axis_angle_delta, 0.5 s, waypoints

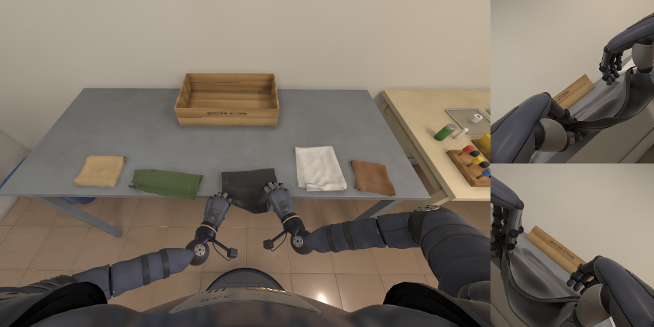R 456 -83 26, 67 27 -69, 64 26 72, 29, tips 15 26 124, 21 69 125, 4 69 125, -12 67 122, -28 69 109. L 428 61 19, 66 -23 -72, -68 23 -69, 0, tips 15 -38 126, 22 -53 126, 3 -52 127, -13 -47 122, -28 -49 110. Base. Head 0 55. Camera 122 0 706, 57 0 -82, 0 -100 0

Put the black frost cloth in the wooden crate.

right position: -0.2 -0.2 -0.4; rotation: -0.04 0.39 -0.92 2.1; gripper: 1.1; thumb: 0.0 0.8 0.0; index: 0.0 -1.1 0.0; middle: 0.0 -1.1 0.0; ring: 0.0 -1.0 0.0; little: 0.0 -1.0 0.0
left thumb: 0.2 -2.7 -1.0; index: -0.2 1.5 -0.5; middle: 0.1 1.0 -0.5; ring: 0.0 -0.1 0.0; little: 0.0 -0.1 0.0
head: 0.0 0.1
